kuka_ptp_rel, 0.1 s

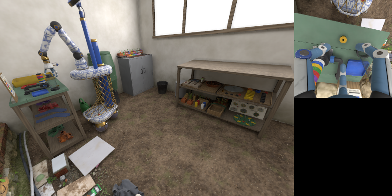R joints -34 21 -45 131 25 36 -101, 391 -33 932, 0 0 -100, 31 95 0, 71, tips 0 -43 146, 38 22 146, -38 22 147. Torso joints 560. Base. Camera 484 1710 1242, -59 -66 -46, -72 69 -7

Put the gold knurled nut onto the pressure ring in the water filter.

PTP_REL {A1 1.45, A2 1.94, A3 1.79, A4 0.33, A5 2.91, A6 -1.87, A7 -4.44}
GRIP(71.7)
